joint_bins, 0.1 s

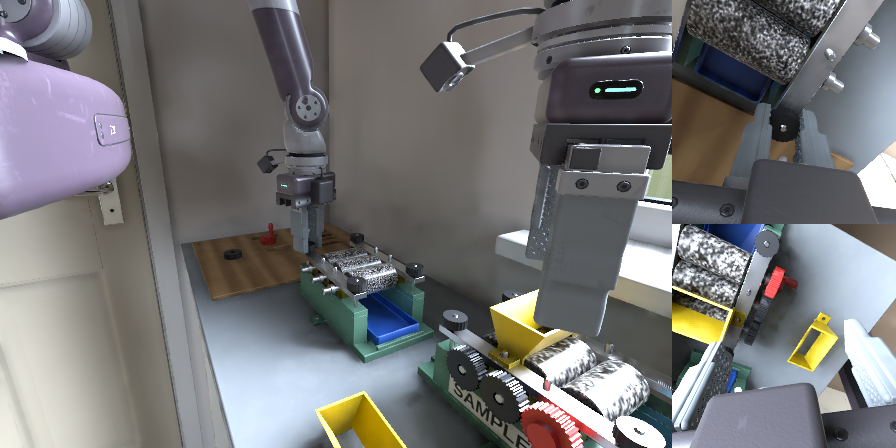R joints 19 35 6 117 1 23 35, 401 -303 212, 0 0 -100, -81 -58 0, 94. L joints -15 26 55 82 -1 18 -54, 394 101 105, -1 1 -100, -94 -34 0, 23. Torso joints 882. Base. Camera 176 -414 304, 45 85 -28, 88 -47 0

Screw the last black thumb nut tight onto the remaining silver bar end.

128 128 128 128 128 128 128 255 128 128 128 128 128 128 86 34 128 128 128 128
